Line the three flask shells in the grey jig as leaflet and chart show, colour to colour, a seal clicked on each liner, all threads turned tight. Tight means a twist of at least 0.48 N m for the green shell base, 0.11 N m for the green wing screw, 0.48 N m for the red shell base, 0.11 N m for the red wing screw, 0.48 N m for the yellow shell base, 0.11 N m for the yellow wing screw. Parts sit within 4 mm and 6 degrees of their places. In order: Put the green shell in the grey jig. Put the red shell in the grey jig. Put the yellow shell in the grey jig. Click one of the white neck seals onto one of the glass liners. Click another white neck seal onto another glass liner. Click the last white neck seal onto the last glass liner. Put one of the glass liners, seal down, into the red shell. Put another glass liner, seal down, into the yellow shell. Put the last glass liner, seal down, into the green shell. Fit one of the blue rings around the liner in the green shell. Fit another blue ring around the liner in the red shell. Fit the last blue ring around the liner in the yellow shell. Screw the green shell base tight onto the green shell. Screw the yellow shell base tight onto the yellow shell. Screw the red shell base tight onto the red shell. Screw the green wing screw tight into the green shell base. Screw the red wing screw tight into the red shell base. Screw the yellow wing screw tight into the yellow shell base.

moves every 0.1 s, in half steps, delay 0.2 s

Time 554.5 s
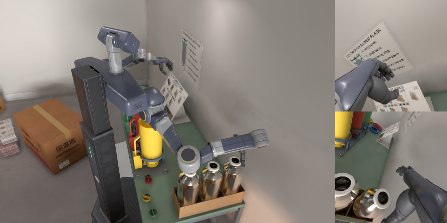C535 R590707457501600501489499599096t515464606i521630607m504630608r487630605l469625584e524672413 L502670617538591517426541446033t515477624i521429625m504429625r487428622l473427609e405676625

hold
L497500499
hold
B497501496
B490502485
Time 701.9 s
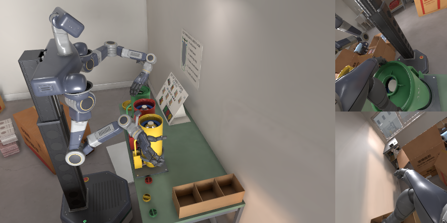C535 R500687444595531495493505400096t516474615i521620615m504620616r488620613l472616594e389710456 L453701601500600501565500576096t520529614i520380614m503378615r487382615l472386595e402641640

Lt485474509i501517506m503510503
hold
L498504497498504501500t485472510i501518507m503511503r503508503
L498504497497500499500t491477509i501514505m503509502r503507503
L500504496497502499500t496492504i500505502m501503501r501503501
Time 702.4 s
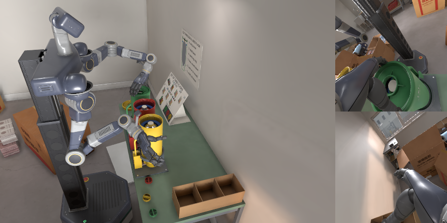C535 R500687444595531495493506400096t516474615i521620615m504620616r488620613l472616594e389710456 L453701601500600501565499576096t519529614i521381615m504378615r487382615l472386595e402641640

L500504496498504501500t502501499i499499499m499499499r499500500
Lt502503498i499498498m499498498r499499499l500498498
Lt501504497i499498498m499497498r499498498l500496497
Lt500503497i499497497m500496497r500497497l499495496
L499500498t497504495i500494495m500496496r500492493l498491491
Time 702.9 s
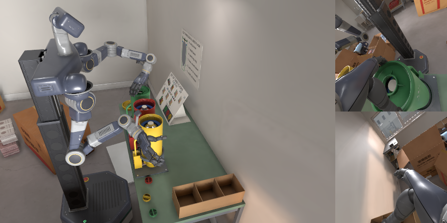C535 R501687444595531495493505400096t516474615i521620615m504620616r488620613l472616594e389710456 L453702601500600501564499577096t520531612i521378613m504376613r488380614l472385595e402641641

Lt495503495i500494496r500492493l498494493
L499496498t495503495m500497497r500493494l498494493
L499478498500506500500t497501499i500498499
L499458498500512500500t499500500
L496452498499508498500e503474501
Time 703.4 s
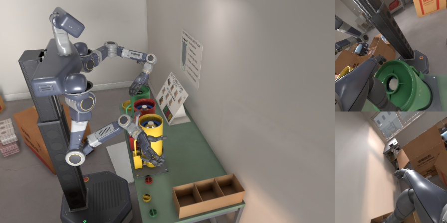C535 R501687444595531495493505400096t516474615i521620615m504620616r488620613l472616594e389710456 L453701601500600500565500576096t515537605i521371608m503371609r487370605l470377586e402641640

L496456498501498497500e492474502
L497472499m501500500e492482502
hold
hold
hold
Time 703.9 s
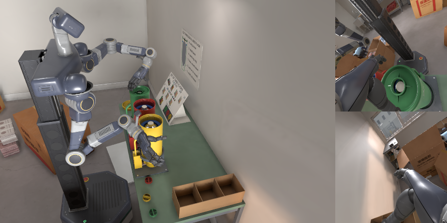C535 R500687444595531495493505400096t516474615i521620615m504620616r488620613l472616594e389710456 L453691601501600500567499574096t515536606i521371607m504370608r487370605l470376584e402636641

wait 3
L498500497
hold
hold
L497498499
hold
